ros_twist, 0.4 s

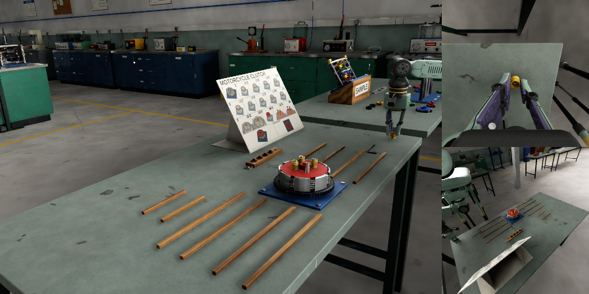R 551 -125 35, 0 0 -100, -97 -25 0, 18. Base. Camera -206 1265 468, 77 -55 -31, -59 -80 -4

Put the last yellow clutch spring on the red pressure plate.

twist: {linear: {x: -0.008, y: 0.044, z: 0.054}, angular: {x: 0.00, y: 0.00, z: 0.18}}
gripper: {position: 0.010}
cmd_vel: {linear: {x: 0.000, y: 0.000}, angular: {z: 0.000}}
